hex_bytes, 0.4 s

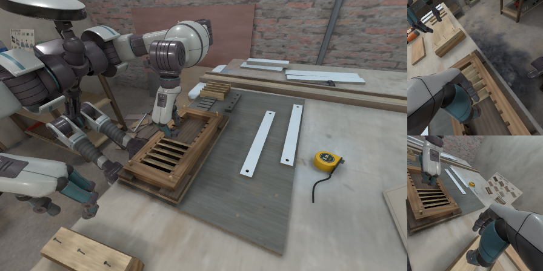R -302 342 197, 0 100 0, 100 0 8, 53, tips 21 21 153, 30 94 155, 6 95 155. L -140 417 550, 17 91 37, 38 -41 83, 12, tips 21 -42 153, 30 -74 155, 6 -74 154. Base. Camera 525, -5 65 76, 100 8 0

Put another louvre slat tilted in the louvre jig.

8008008008008008008E180080080080080080080080080083DC28A0195480480CE5B800800800800800800800800800800800800
